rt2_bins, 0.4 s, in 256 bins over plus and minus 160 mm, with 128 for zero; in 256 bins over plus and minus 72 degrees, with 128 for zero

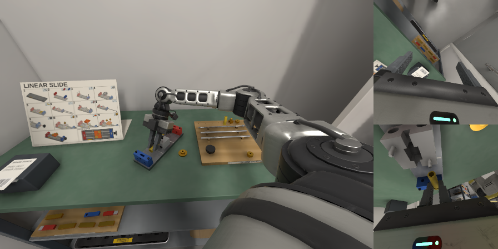R 460 -202 75, -12 49 -86, -94 -34 -6, 15. L 420 262 301, 0 0 -100, 0 100 0, 110. Base. Head -43 36. Camera 104 -60 445, 59 -55 -59, -68 -73 0

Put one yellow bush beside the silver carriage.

0 129 130 118 126 132 124 255 128 128 128 128 128 128 0 128 128 128 128 128
